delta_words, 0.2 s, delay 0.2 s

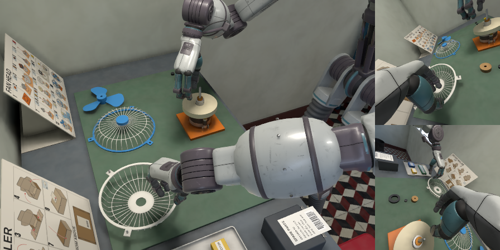R -5 640 867, 2 100 2, -45 3 -89, 39, tips 21 28 153, 34 86 155, 9 88 154. L -60 724 510, -2 100 3, 76 3 -65, 28, tips 22 -34 153, 33 -82 155, 9 -83 154. Base. Camera 844, -1 68 73, 100 2 0

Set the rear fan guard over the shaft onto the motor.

R left 40 down 12 near 40 tipnear 1 ccw 9 close 10t500507499i500496499m500494499 L left 15 down 1 near 28 tipnear 1 cw 2 tipright 1 open 1t500500500i500500500m500500500 B500500500
